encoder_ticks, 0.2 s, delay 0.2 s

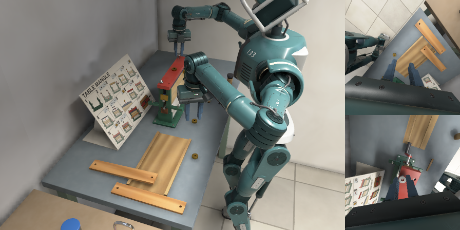R joints 94 65 -81 111 -84 101 122, 416 -300 262, 1 0 -100, -97 -26 -1, 20. L joints 119 73 -97 126 -71 101 -21, 334 290 306, 0 0 -100, 97 26 0, 33. Torso joints 481. Base. Camera 350 1136 952, 5 -79 -61, -100 -7 0
3121,2786,1124,3310,1095,3194,3433,20,3400,2873,944,3478,1244,3201,1814,33,481,0,0,2048

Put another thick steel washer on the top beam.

3115,2787,1121,3313,1089,3188,3433,9,3400,2873,944,3478,1244,3201,1814,32,481,0,0,2048
